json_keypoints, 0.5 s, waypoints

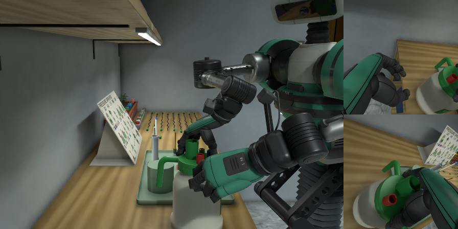R 415 101 189, -2 0 -100, 66 -75 -1, 96, tips 13 -11 123, 23 106 124, 4 106 125, -13 101 122, -28 101 104. L 434 284 211, -4 -73 -69, -100 -1 7, 27, tips 15 -26 124, 24 -68 125, 6 -68 125, -10 -41 66, -21 -39 60. Base. Camera 622 860 474, -17 -96 -20, -98 17 1
{"right": {"points": [417.8, 101.2, 309.2, 376.4, 144.3, 190.0, 453.2, 57.4, 188.4], "thumb": [13.4, -10.6, 122.9], "index": [23.0, 106.1, 123.7], "middle": [4.5, 105.9, 125.3], "ring": [-12.7, 100.9, 122.0], "little": [-28.3, 101.5, 103.9]}, "left": {"points": [438.3, 370.6, 294.0, 410.1, 283.3, 213.1, 457.3, 283.8, 209.9], "thumb": [15.1, -25.6, 124.2], "index": [23.6, -67.7, 125.2], "middle": [5.9, -68.1, 124.7], "ring": [-10.2, -40.5, 66.2], "little": [-21.0, -39.1, 59.6]}, "base": [0.0, 0.0, 0.000]}

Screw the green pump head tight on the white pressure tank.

{"right": {"points": [414.5, 104.8, 308.5, 380.4, 139.0, 186.9, 449.2, 61.1, 190.2], "thumb": [13.7, -4.0, 124.5], "index": [22.4, 103.2, 124.7], "middle": [4.4, 104.4, 125.3], "ring": [-12.8, 100.8, 122.0], "little": [-28.2, 101.7, 103.9]}, "left": {"points": [439.2, 370.5, 293.7, 411.0, 283.2, 212.8, 458.1, 283.8, 209.6], "thumb": [15.3, -25.8, 123.8], "index": [23.6, -67.9, 125.3], "middle": [5.9, -68.3, 124.7], "ring": [-10.3, -40.8, 66.2], "little": [-20.4, -39.2, 59.4]}, "base": [-0.1, 0.2, 0.001]}
